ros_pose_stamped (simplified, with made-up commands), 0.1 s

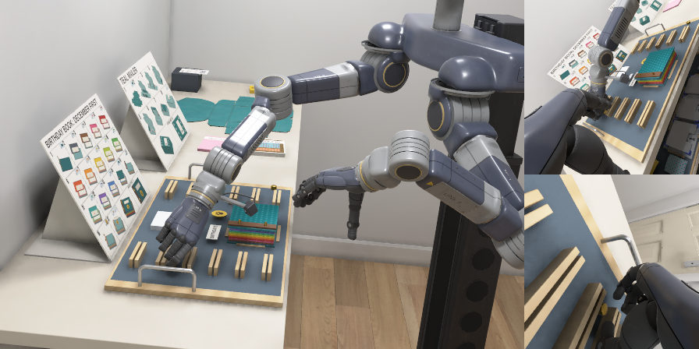R 654 143 30, 48 -14 -87, 28 96 0, 18, tips 17 24 107, 17 71 108, 6 43 74, -10 40 66, -21 39 60. L 376 325 207, 14 -22 -97, -54 80 -26, 96, tips 15 12 123, 21 -106 124, 4 -106 125, -13 -107 122, -28 -104 102. Base. Camera 835 1600 763, -23 -91 -34, -97 22 7
right_pose: {position: {x: 0.6536, y: 0.1428, z: 0.0299}, orientation: {x: 0.137, y: 0.957, z: -0.038, w: 0.255}}
right_gripper: {position: 0.0184}
right_thumb: {thumb_x: 0.0165, thumb_y: 0.0238, thumb_z: 0.1068}
right_index: {index_x: 0.0168, index_y: 0.0708, index_z: 0.1082}
right_middle: {middle_x: 0.0064, middle_y: 0.0434, middle_z: 0.0741}
right_ring: {ring_x: -0.0097, ring_y: 0.0403, ring_z: 0.0658}
right_little: {little_x: -0.0209, little_y: 0.0387, little_z: 0.0596}
left_pose: {position: {x: 0.3756, y: 0.3246, z: 0.2068}, orientation: {x: -0.287, y: 0.949, z: -0.124, w: 0.036}}
left_gripper: {position: 0.0960}
left_thumb: {thumb_x: 0.0150, thumb_y: 0.0120, thumb_z: 0.1231}
left_index: {index_x: 0.0211, index_y: -0.1057, index_z: 0.1242}
left_middle: {middle_x: 0.0040, middle_y: -0.1062, middle_z: 0.1253}
left_ring: {ring_x: -0.0125, ring_y: -0.1069, ring_z: 0.1215}
left_little: {little_x: -0.0281, little_y: -0.1044, little_z: 0.1022}
base: {forward: 0.0000, left: 0.0000, turn_left: 0.000}

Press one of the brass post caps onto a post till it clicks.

right_pose: {position: {x: 0.6537, y: 0.1421, z: 0.0249}, orientation: {x: 0.137, y: 0.956, z: -0.038, w: 0.255}}
right_gripper: {position: 0.0145}
right_thumb: {thumb_x: 0.0175, thumb_y: 0.0278, thumb_z: 0.1068}
right_index: {index_x: 0.0178, index_y: 0.0658, index_z: 0.1082}
right_middle: {middle_x: 0.0064, middle_y: 0.0434, middle_z: 0.0742}
right_ring: {ring_x: -0.0098, ring_y: 0.0405, ring_z: 0.0658}
right_little: {little_x: -0.0205, little_y: 0.0387, little_z: 0.0596}
left_pose: {position: {x: 0.3755, y: 0.3247, z: 0.2067}, orientation: {x: -0.287, y: 0.949, z: -0.124, w: 0.036}}
left_thumb: {thumb_x: 0.0150, thumb_y: 0.0119, thumb_z: 0.1231}
base: {forward: -0.0001, left: 0.0002, turn_left: 0.000}
